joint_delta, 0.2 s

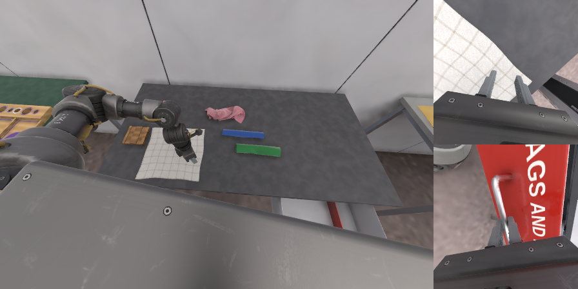R joints -52 29 8 49 -14 55 -76, -31 -541 685, 76 12 -63, 63 9 77, 12. L joints 66 38 -96 118 -68 -26 112, 386 192 872, 2 -17 -99, -78 -61 9, 40. Torso joints 845. Base. Head 12 60. Camera 115 14 1524, 49 10 -87, 21 -98 0

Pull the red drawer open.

R500501501494502499501488 L500499500500499500502500 B500500500
